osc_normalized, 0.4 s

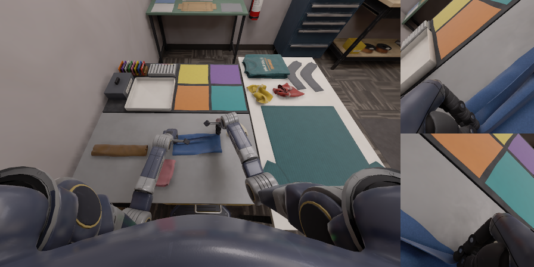R 532 -114 791, -20 -1 -98, 98 6 -20, 0, tips 15 42 126, 26 47 125, 6 52 127, -10 43 56, -22 42 51. L 474 150 786, 1 0 -100, -100 0 -1, 0, tips 14 -41 124, 23 -45 124, 6 -48 125, -11 -42 56, -22 -42 51. Base. Head 0 60. Camera 100 0 1530, 50 0 -87, 0 -100 0

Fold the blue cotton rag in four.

[0.006, -0.001, -0.025, 0.000, 0.013, -0.008, 1.00, 0.000, 0.000, 0.000, 0.000, 0.000, 0.000, 0.000, 0.000, 0.000, 0.000, 0.000, 0.000, 0.000, 0.000, 0.000, 0.006, -0.002, -0.013, 0.002, 0.009, 0.002, 1.00, 0.000, 0.000, 0.000, 0.000, 0.000, 0.000, 0.000, 0.000, 0.000, 0.000, 0.000, 0.000, 0.000, 0.000, 0.000, 0.000, 0.000, 0.000, 0.000, 0.000]
